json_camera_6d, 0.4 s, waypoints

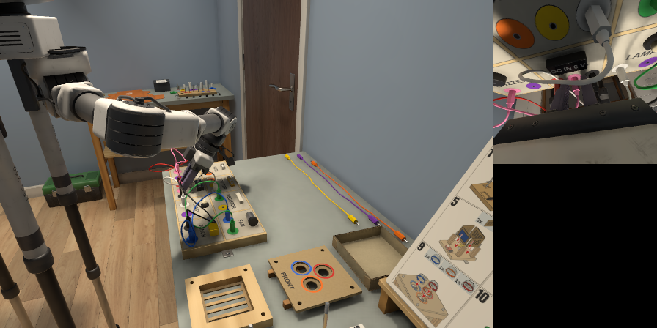R -187 61 918, -54 82 20, 29 40 -87, 23. Base. Camera 1285, -3 -90 -43
{"arm": {"position": [-0.187, 0.061, 0.918], "rotation": [0.792, 0.410, 0.451, 0.289, 0.398, -0.870], "gripper": 0.023}, "base": [0.000, 0.000, 0.000]}

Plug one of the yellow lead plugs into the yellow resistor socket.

{"arm": {"position": [-0.148, -0.037, 0.903], "rotation": [0.801, 0.088, 0.592, 0.533, 0.346, -0.772], "gripper": 0.023}, "base": [0.000, 0.000, 0.000]}
